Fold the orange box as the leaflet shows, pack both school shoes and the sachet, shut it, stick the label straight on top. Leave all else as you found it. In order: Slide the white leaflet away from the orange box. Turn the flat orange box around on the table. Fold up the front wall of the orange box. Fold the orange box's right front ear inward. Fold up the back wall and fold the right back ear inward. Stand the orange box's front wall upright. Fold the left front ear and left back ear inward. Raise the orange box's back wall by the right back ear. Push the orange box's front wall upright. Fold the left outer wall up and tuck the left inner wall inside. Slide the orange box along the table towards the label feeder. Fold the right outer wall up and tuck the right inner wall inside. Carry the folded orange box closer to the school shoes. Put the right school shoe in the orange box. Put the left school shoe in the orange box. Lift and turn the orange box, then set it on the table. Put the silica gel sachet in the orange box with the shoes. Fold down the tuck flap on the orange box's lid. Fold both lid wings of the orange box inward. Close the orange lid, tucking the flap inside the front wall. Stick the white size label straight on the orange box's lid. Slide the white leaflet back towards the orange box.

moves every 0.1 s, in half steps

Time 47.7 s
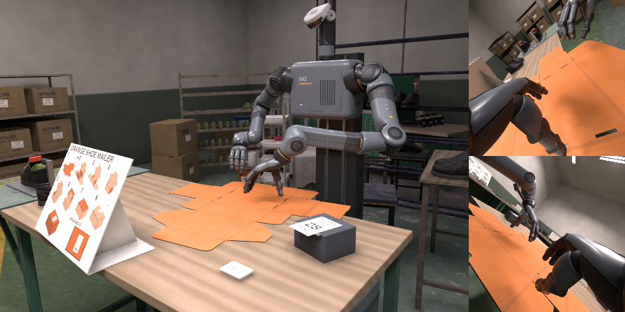C511 R506594639493580441490440421040t517518624i526575625m506575624r485575621e535534764 L522600573494600501592506461096t517513622i529394624m506393625r482393621e633557577

R575506543492484501500 L461506492497520490500
R555516520493486502500e469466501 L478510496499518492500
R542554502494492501500 L491520498498510496500
R535588491 L498528499498502499500
R523580487 L500532500
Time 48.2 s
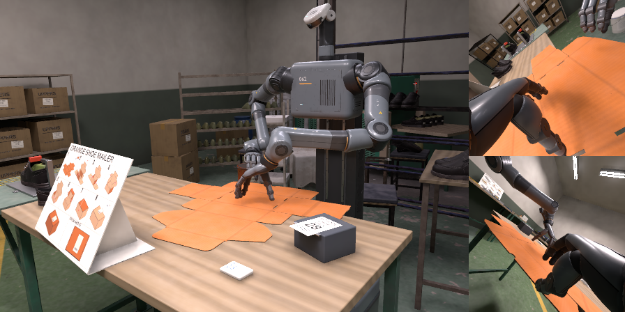C511 R520605644497576435498435424040t517518624i526575625m506575624r485575621e531532764 L516604572500600500587500450096t517513622i529394624m506393625r482393621e622554576

R508552486501498498500 L500530500
R490524474 L500528500
R477504462503500500500 L500522500
R479478466508502499500 L500514500
R486452476516504499500 L503514500
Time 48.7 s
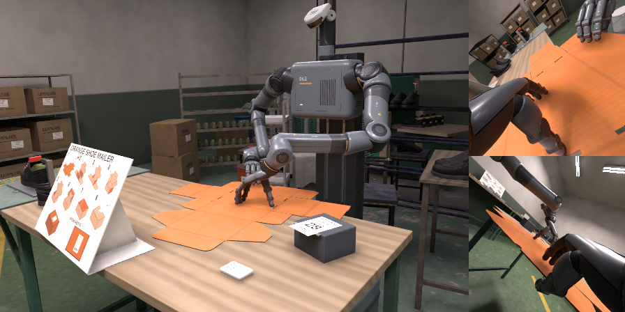C511 R518610637498578438497438422041t517518624i526575625m506575624r485575621e531540759 L516609572499600500587501450096t517513622i529394624m506394624r482393621e622555577

R489426479527502498500 Lm500498500
R485410471537500498500t499503500 L503512500
R476414453547500498500
R465428437550504498500t499506500 Lm500498501
R455444424545510497500t499508500 Lm500499501
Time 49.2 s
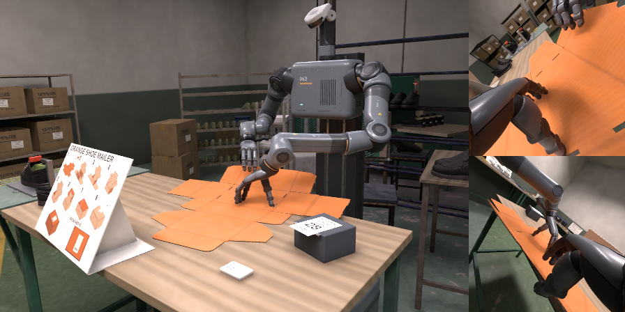C511 R514591629499595469495469405046t517513624i526575625m506575624r485575621e539553752 L516609572498600499587501451096t516513622i529394623m506393624r482393621e622555577

R450458418538516497500t499509499 Lt501499500
R448474417528520496500t500509499
R450490418517520498500t500508499
R455504427510518497500
R461514437506514499500t500507499
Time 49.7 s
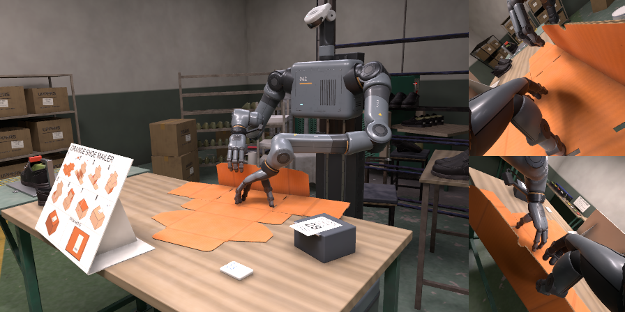C511 R501586610499600492478492403041t516518623i526575625m506575624r485575621e521565721 L516609572498600500587502451096t517513621i529394623m506392624r482393621e622555577

R468522447504510501500t501507499
R474526459504508501500 Lt501499500m500500501
R483516476 Lt501498500
R496504499498498499500t501505500 Lt501497501
R514490541492488501500t501504500 Lt501497501
